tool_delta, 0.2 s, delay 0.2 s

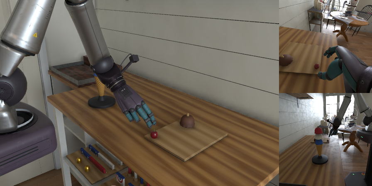R 18 399 784, 41 89 20, 43 0 -90, 64, tips 16 7 124, 24 86 125, 6 86 125, -10 40 66, -22 39 59. Camera 493, 0 36 93, 100 1 0

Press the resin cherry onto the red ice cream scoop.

R507500547500500500499t500500500i500500500m500500500r500500500l501500500
